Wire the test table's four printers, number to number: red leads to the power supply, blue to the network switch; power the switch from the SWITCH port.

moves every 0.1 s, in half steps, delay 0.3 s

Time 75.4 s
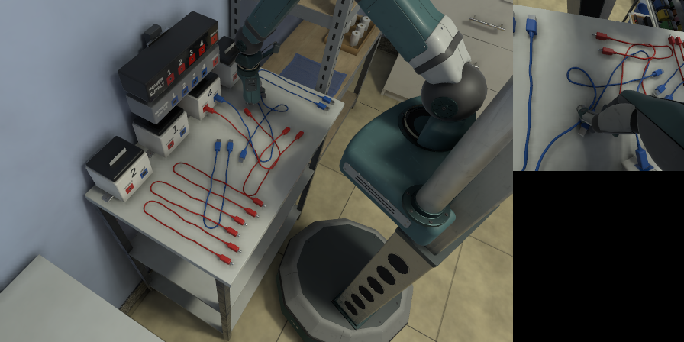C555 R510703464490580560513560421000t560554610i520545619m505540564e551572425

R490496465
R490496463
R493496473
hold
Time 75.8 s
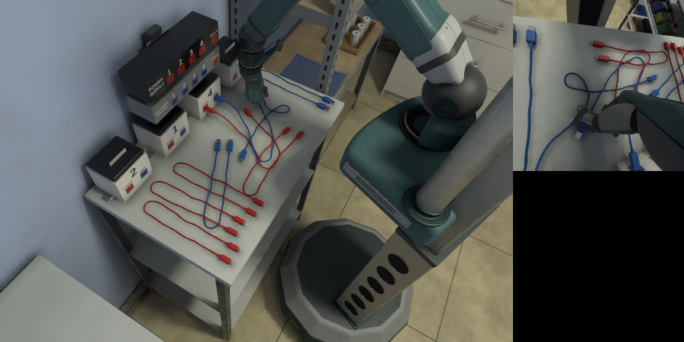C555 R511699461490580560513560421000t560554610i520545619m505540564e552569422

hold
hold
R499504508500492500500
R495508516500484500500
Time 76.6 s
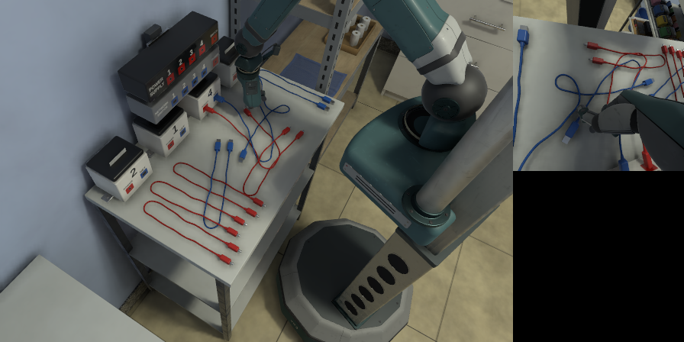C555 R509699456487580559517560422000t560554610i520545619m505540564e551568420

R500516503
R501508502
R507504502t500497501
R510504503t501493502
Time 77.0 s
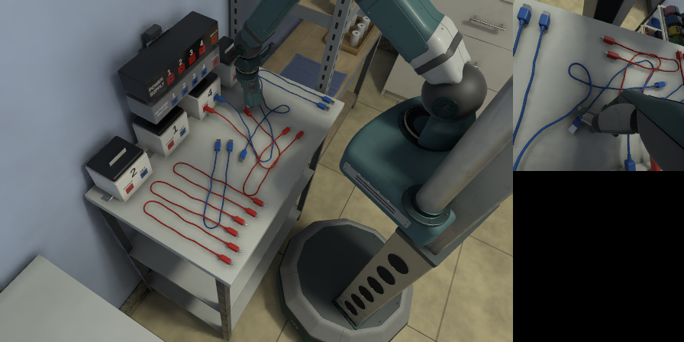C555 R508704460480580557527560425000t560554610i520545619m505540564e549573423

R507504502
R503506500t499501499
Rt499506498
Rt499506498
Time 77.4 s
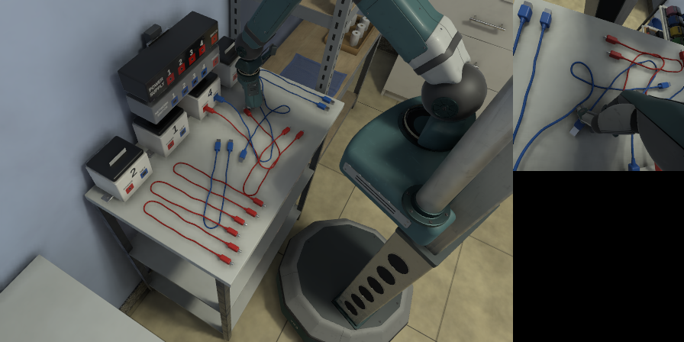C555 R508705461480580557527560425000t560551611i520545619m505540564e549573424

Rt499504499
hold
hold
Rt486507501
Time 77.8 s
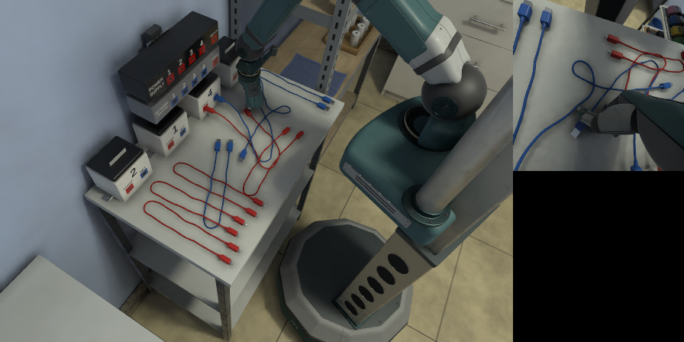C555 R509706461480580557527560425000t560552610i520545619m505540564e549574424

Rt483507501
Rt484507501
Rt485505501
Rt485504501
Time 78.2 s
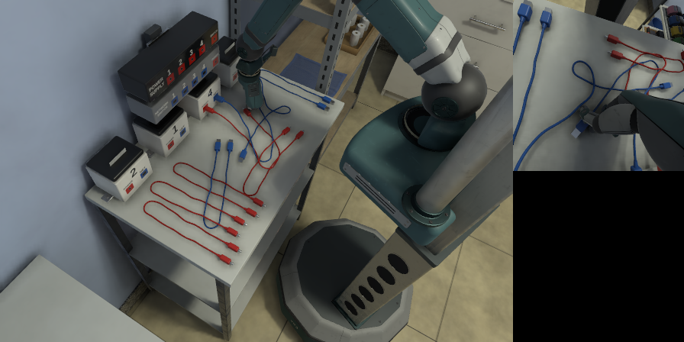C555 R509706461480580557527560425000t556556610i520545619m505540564e549574424

Rt485501502
Rt490498502
Rt498496502i501502501
Rt499495502i501503502
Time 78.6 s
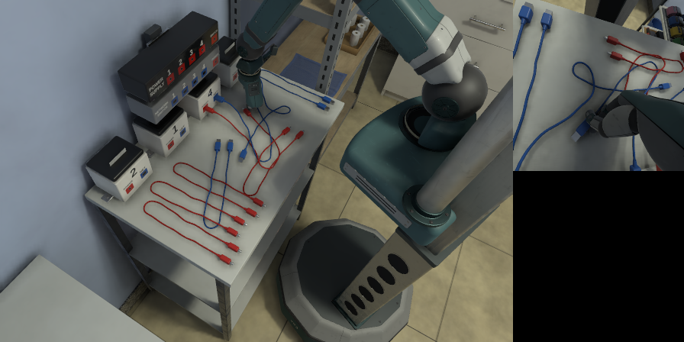C555 R509705461480580556527560425000t540560612i520544619m505540564e549573424

Rt499495502i501505503
Rt499495502i501506503
Rt499498501i500506503
Rt499500500i499506502
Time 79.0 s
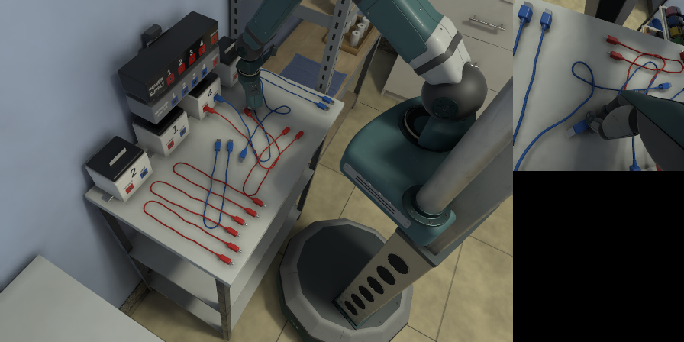C555 R509705460480580556527560425000t539559611i521544619m505540564e549573424

Rt502491505i499505501
Rt503485507i499503500
Rt504481508i500500499
Rt503486505i501496498
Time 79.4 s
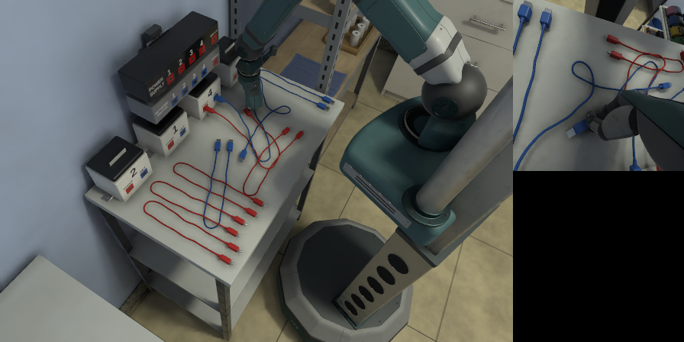C555 R509705460480580557527560425000t539559611i520547621m505540564e549573424

Rt507501498i501495498
Rt508509495i500497500
Rt507511494
Rt504507497
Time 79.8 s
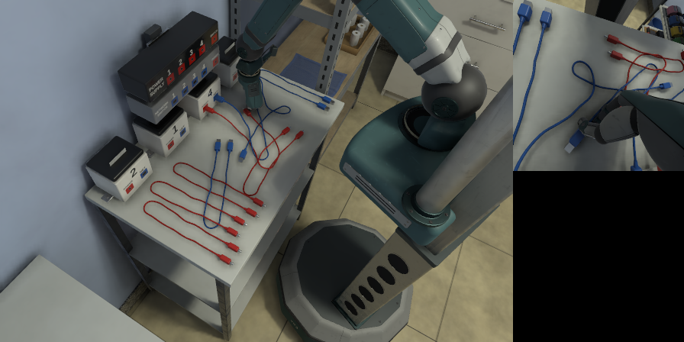C555 R509706461480580557527560425000t544541619i521546619m505540564e549574424

Ri500501500
Rt501502500
hold
hold
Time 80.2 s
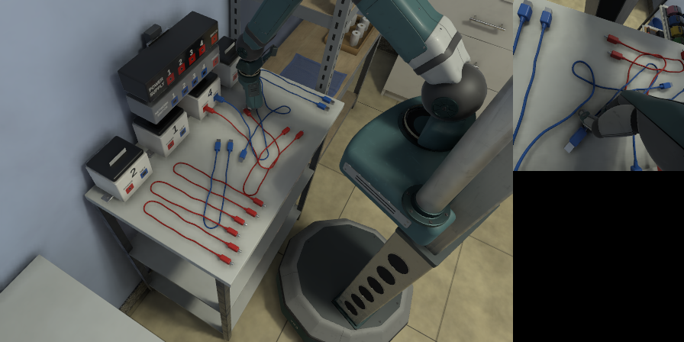C555 R509706461480580557527560425000t552552613i520545620m505540564e549574424

R497496502500508500500t505501498
R492490503500518500500t504500498
R482480506500534500500t504500499
R474472509500548500500t503500499
R474470509500552500500
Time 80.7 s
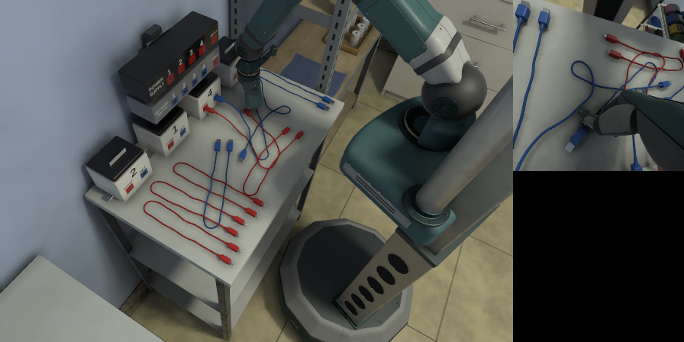C555 R508705461482580557524560424000t556553612i520546620m505540564e549574424

R479476508500544500500
R488484507500528500500
R494492505500514500500
hold
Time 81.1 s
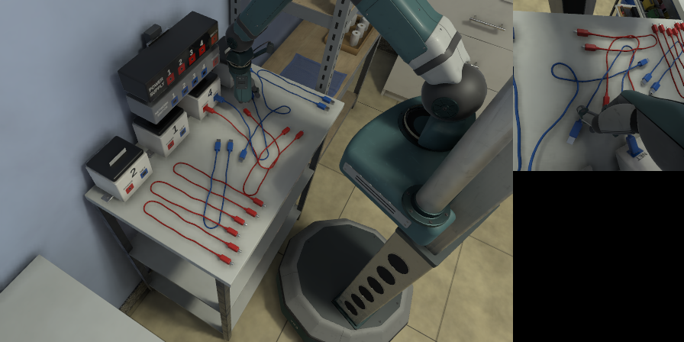C555 R505701462498580560502560420000t559553611i520546620m505540564e549573423

hold
hold
R504506505500486500500
R505512511500472500500
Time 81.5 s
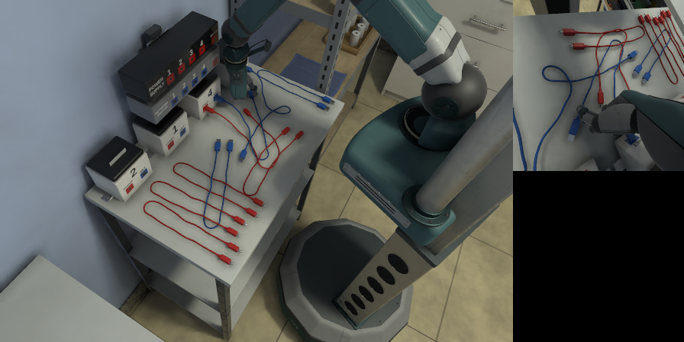C555 R503698463507580560491560421000t559553611i520546620m505540564e548574423

R509520516500458500500
R510524520500452500500t499501500
R508526514500464500500
R505524506500484500500
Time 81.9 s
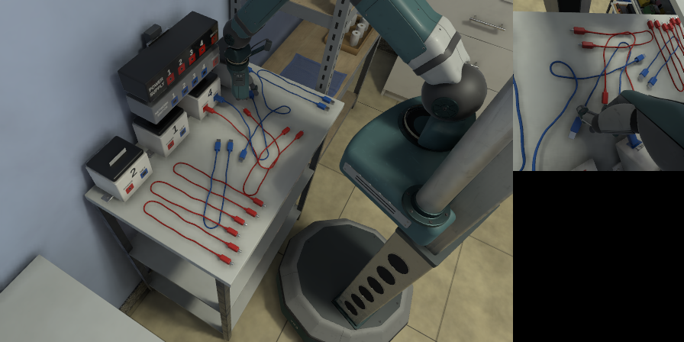C555 R504700464501580560499560420000t559553611i520546620m505540564e549574424

R501518502500496500500
R500508500
R500502500
hold
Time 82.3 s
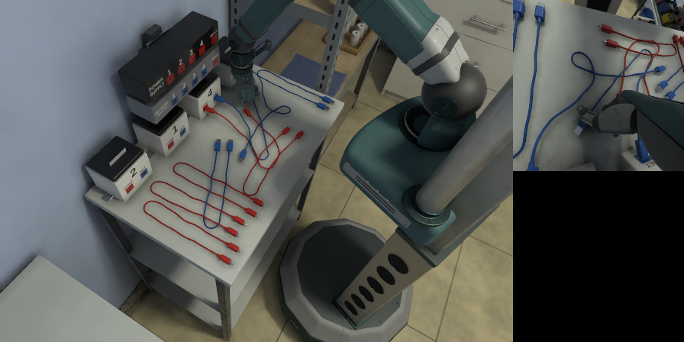C555 R505705467487580558518560422000t559554611i520546620m505540564e548577426

hold
Rt483507501
hold
Rt484506500
R500502500t484506501i500499500
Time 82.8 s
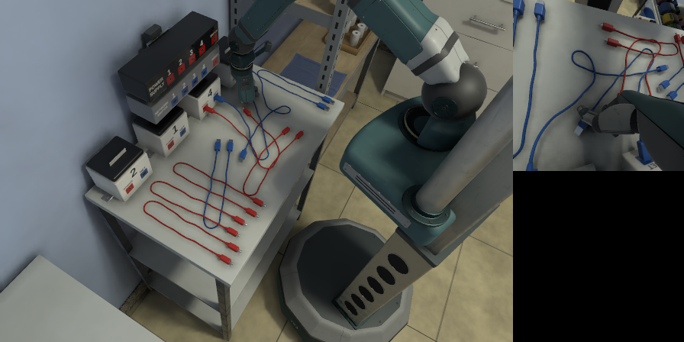C555 R504706467486580558519560422000t558554611i520546620m505540564e548578426

Ri501498500
Rt485505501i501497499
Rt486503502
Rt487500503
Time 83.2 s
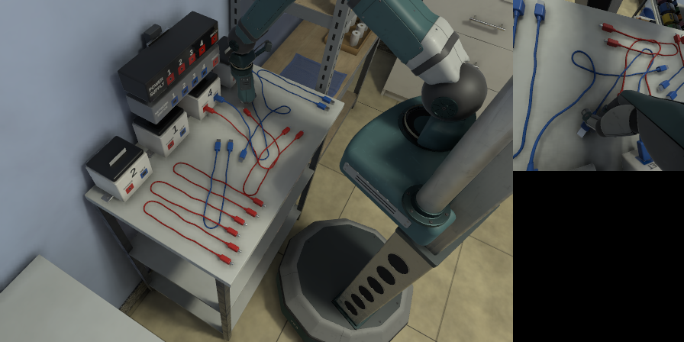C555 R505706467486580558519560422000t548556612i520546620m505540564e548578426

Rt487499504
hold
hold
R501492502
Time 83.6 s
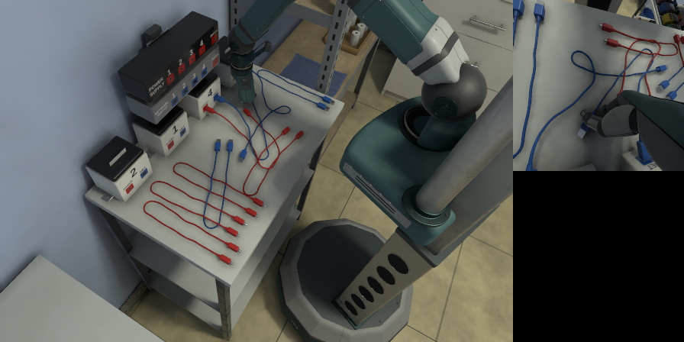C555 R505706467487580558519560422000t549554613i521545620m505540564e548578426

R499482506
R498472524500504500500
R496470542500506500500
R498478541500506500500
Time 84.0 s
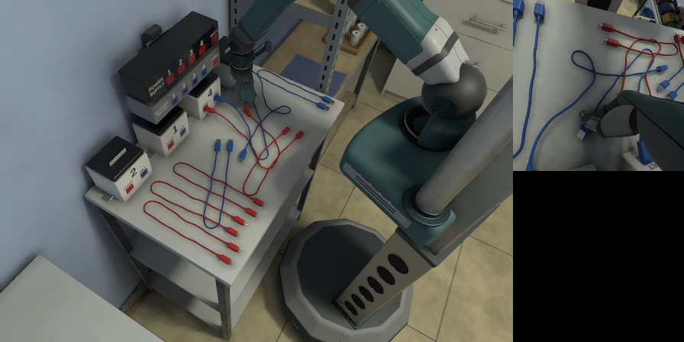C555 R505706467487580558519560422000t550552614i521544619m505540564e548577426

R500490527500504500500
R499496513
hold
hold
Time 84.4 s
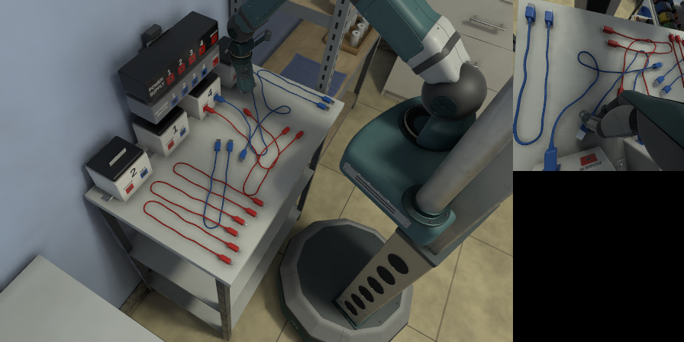C555 R504700473488580559516560422000t550552614i521544619m505540564e550577428

hold
R500488493500496500500
R498472487500492500500
R497448475500484500500
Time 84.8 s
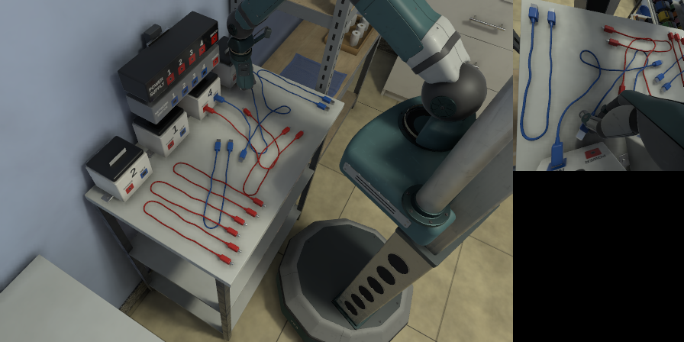C555 R504700475489580559515560421000t550552614i521544619m505540564e550577429

R494430465500478500500
R490422453500472500500
R486424443500466500500
R480432435500462500500
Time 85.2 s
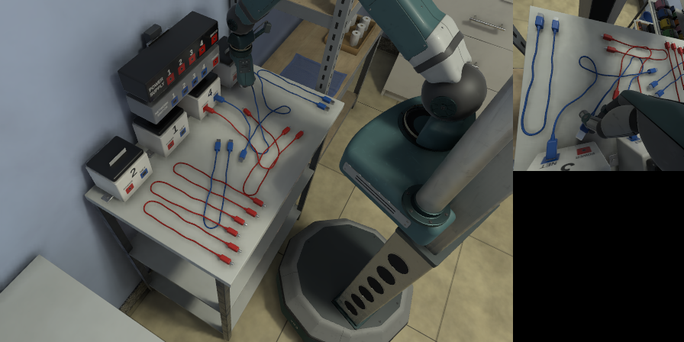C555 R503692471484580558522560423000t550552614i521544619m505540564e552572426

R475438429499460498500
R471446427499460498500
R468454429499460498500
R466466433500464500500
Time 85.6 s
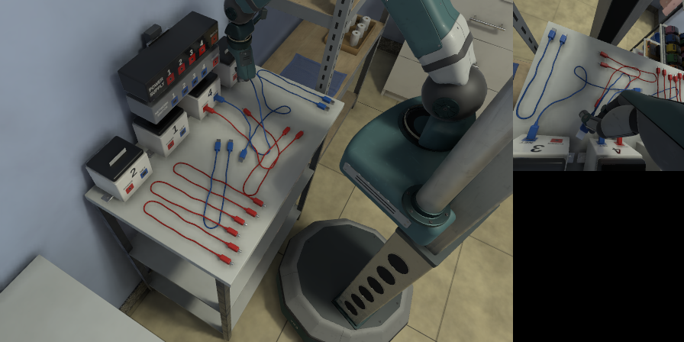C555 R500677459470580552540560431000t550552614i521543619m505540564e557560416

R462476438500470500500
R461484449499476498500
R460490462499480498500
R464496484500488500500
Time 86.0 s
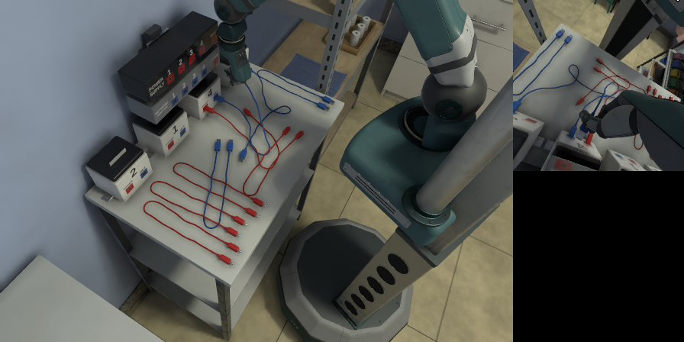C555 R493668444457580542557560444000t550552614i521543619m505540564e559554407

R470500500
R480502507
R492502506
hold
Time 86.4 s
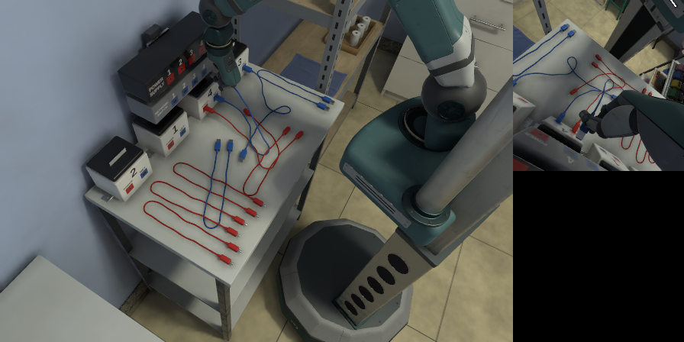C555 R485667437453580537564560451000t550552614i521543619m505540564e556555404

R501500502
hold
hold
R500500500
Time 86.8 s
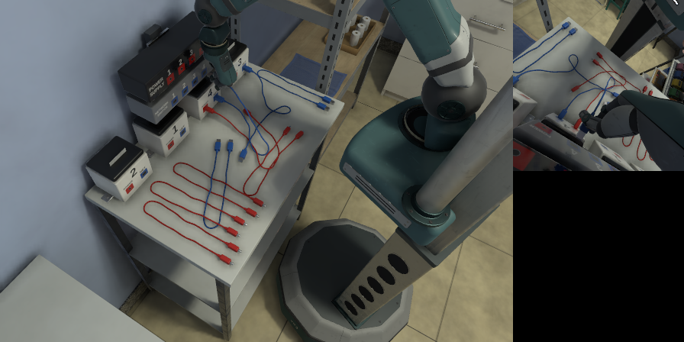C555 R483667438453580537563560451000t550552614i521543619m505540564e555557404

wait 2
R494500505
R486502508
R484502509
R489500508
R490496507
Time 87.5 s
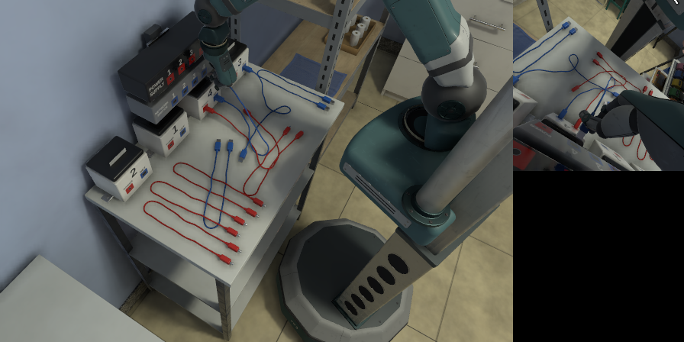C555 R483667438453580537563560451000t550552614i521543619m505540564e554557404

R490498507
R486498508
R484500509
R485502511
